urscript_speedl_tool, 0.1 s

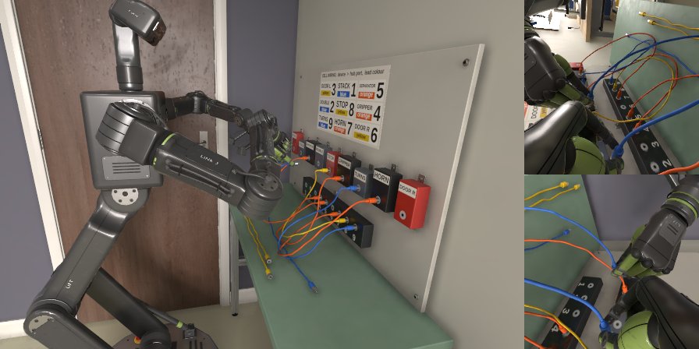R 105 249 987, 70 71 11, -15 0 99, 2, tips 14 34 125, 16 57 126, 7 45 63, -10 43 56, -22 42 51. L 78 267 1101, 69 71 17, -24 -1 97, 2, tips 13 -34 124, 16 -58 126, 7 -44 64, -10 -43 57, -22 -42 51. Base. Camera 497, 1 29 96, 100 -2 0

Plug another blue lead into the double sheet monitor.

speedl(in_tool([-0.076, 0.105, 0.124, -0.13, 0.03, -0.17]), a=5) # right
rq_move(255) # right
set_thumb([0.000, 0.000, 0.000]) # right
set_index([0.000, 0.000, 0.000]) # right
set_middle([0.000, 0.000, 0.000]) # right
set_ring([0.000, 0.000, 0.000]) # right
set_little([0.000, 0.000, 0.000]) # right
speedl(in_tool([0.040, -0.004, 0.234, 0.00, 0.00, 0.00]), a=5) # left
rq_move(255) # left
set_thumb([0.010, -0.017, -0.001]) # left
set_index([0.010, 0.019, -0.008]) # left
set_middle([0.000, 0.000, 0.000]) # left
set_ring([0.000, 0.000, 0.000]) # left
set_little([0.000, 0.000, 0.000]) # left
set_base([0.000, 0.000, 0.00])
